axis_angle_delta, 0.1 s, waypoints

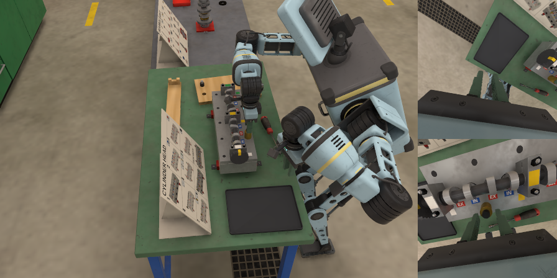R 424 26 164, 0 0 -100, 0 -100 0, 36. L 347 366 297, 0 0 -100, 31 -95 0, 21. Base. Camera 618 1098 1229, -2 -69 -72, -100 7 -4

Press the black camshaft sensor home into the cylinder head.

right position: -0.2 -0.8 2.1; rotation: 0.97 0.19 0.11 0.4
left position: 0.0 -0.1 0.0; rotation: 0.23 -0.06 -0.97 0.2
base: 0.0 0.0 0.0
